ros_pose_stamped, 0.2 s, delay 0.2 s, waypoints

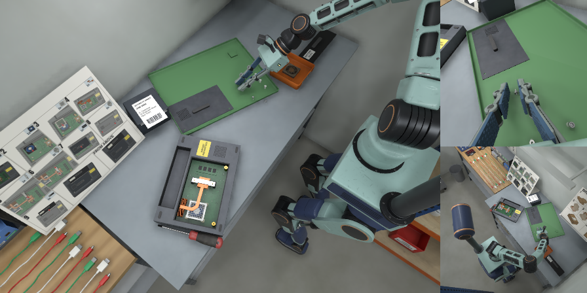R 530 -21 40, 38 59 -71, 84 -54 0, 20. Base. Camera 177 574 884, 27 -36 -89, -79 -61 0
pose: {position: {x: 0.5296, y: -0.0212, z: 0.0398}, orientation: {x: -0.813, y: -0.441, z: -0.334, w: 0.182}}
gripper: {position: 0.0197}
base: {forward: 0.0000, left: 0.0000, turn_left: 0.000}

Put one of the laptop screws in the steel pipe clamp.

pose: {position: {x: 0.5292, y: -0.0218, z: 0.0302}, orientation: {x: -0.813, y: -0.442, z: -0.333, w: 0.180}}
base: {forward: 0.0001, left: 0.0001, turn_left: 0.000}
